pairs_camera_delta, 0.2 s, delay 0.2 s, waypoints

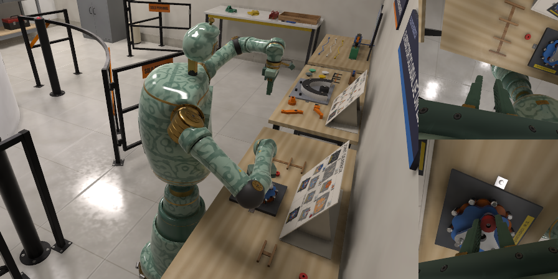R 212 211 1342, -3 84 55, -99 6 -16, 26. L 291 -234 1520, -3 84 54, -36 50 -79, 22. Base. Camera 968, 4 -84 -54

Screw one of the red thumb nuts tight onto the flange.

R: position x=+0 y=+0 z=+0 rotation rx=+0.0 ry=-0.1 rz=+0.0 grip=+10 | L: position x=-1 y=+1 z=-1 rotation rx=+0.7 ry=+0.1 rz=-0.2 | base forward=+0 left=+0 turn_left=+0.1
